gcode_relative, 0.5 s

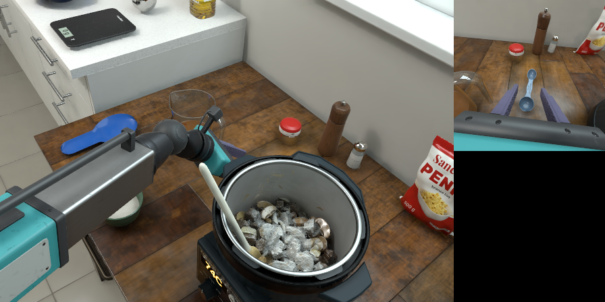R 303 -833 54, -10 -76 -64, -99 13 0, 60. Camera -176 -356 767, 54 -46 -71, -60 -80 6

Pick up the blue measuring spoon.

G91 G1 X-2.5 Y-12.8 Z-13.8 A0.0 B0.0 C0.0 S39.0
